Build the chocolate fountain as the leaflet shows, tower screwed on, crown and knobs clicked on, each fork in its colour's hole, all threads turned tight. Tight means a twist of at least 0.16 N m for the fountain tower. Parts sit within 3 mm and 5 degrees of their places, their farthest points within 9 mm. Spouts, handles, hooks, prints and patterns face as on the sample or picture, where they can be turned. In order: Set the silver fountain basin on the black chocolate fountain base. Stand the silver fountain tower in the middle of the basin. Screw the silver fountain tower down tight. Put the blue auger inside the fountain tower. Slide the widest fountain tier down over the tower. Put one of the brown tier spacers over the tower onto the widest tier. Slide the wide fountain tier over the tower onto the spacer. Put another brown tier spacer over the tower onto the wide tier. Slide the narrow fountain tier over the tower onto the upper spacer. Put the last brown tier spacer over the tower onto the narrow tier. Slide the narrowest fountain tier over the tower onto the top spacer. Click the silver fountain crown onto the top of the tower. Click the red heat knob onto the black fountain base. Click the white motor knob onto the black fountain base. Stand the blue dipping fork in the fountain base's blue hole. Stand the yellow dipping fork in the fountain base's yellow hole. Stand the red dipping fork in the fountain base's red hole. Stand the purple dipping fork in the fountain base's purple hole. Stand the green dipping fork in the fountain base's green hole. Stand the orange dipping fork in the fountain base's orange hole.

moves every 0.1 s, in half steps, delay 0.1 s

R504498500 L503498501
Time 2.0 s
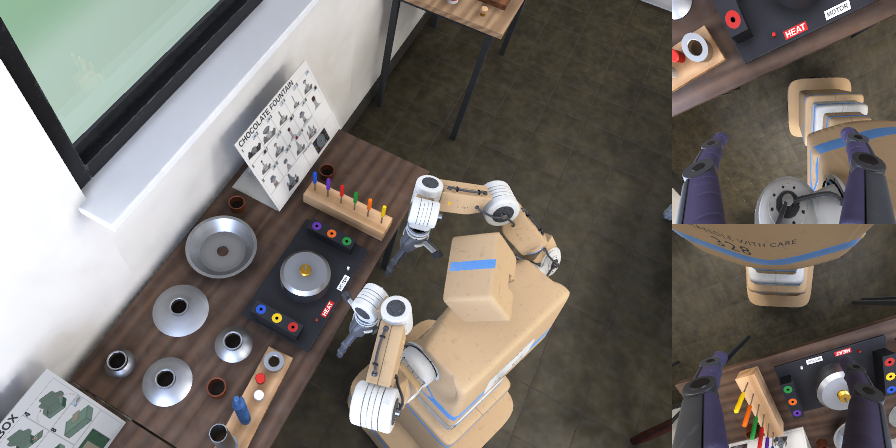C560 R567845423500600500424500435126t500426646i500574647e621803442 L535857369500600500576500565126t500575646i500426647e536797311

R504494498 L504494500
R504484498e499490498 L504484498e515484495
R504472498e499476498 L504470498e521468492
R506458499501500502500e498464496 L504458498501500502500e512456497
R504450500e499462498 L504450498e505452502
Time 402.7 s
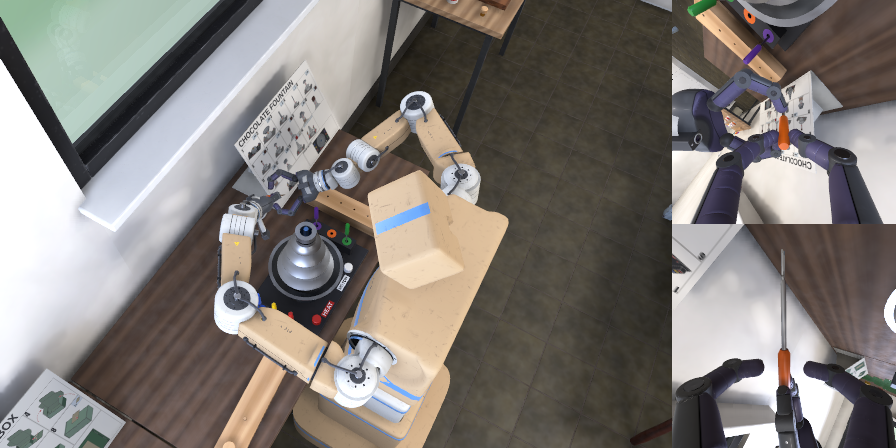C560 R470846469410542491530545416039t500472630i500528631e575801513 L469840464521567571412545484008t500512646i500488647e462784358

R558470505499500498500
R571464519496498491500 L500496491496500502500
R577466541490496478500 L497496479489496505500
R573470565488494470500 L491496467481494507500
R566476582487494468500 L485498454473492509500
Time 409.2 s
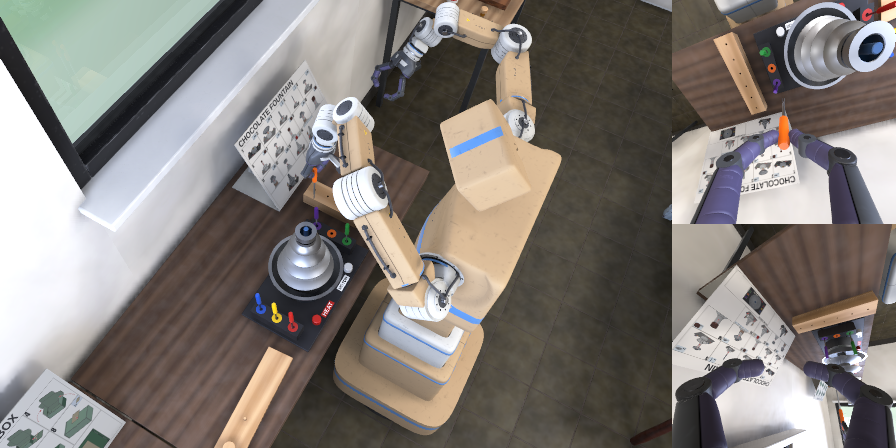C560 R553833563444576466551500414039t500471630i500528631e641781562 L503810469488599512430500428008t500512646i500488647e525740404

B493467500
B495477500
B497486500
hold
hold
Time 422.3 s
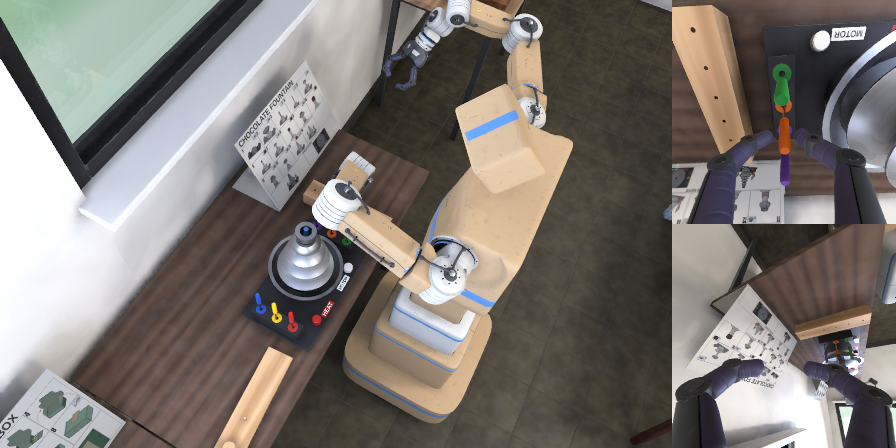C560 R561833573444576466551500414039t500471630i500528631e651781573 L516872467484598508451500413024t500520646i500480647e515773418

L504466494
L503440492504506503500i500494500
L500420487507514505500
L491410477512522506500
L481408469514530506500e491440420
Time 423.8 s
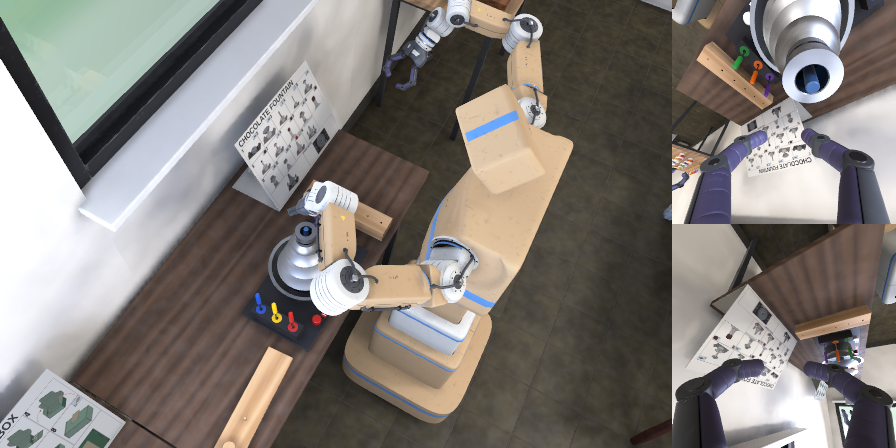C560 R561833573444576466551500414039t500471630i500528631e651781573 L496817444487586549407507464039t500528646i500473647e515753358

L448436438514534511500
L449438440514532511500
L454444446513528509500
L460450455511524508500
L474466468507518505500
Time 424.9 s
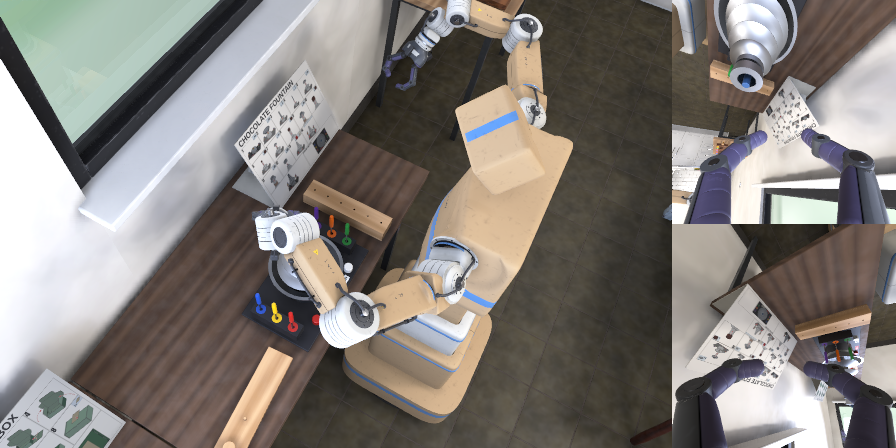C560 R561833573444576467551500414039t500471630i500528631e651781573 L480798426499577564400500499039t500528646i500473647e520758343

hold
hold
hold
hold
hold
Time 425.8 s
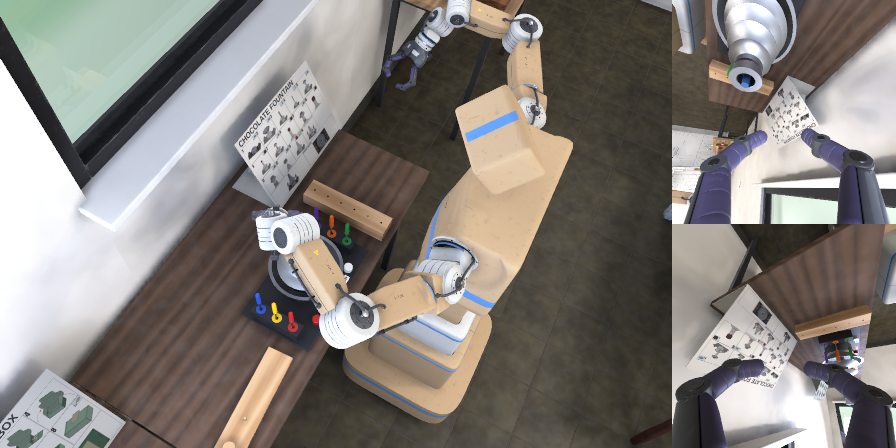C560 R561833573444576467551500414039t500471630i500528631e651781573 L480798426499576565400500499039t500528646i500473647e520758342

done
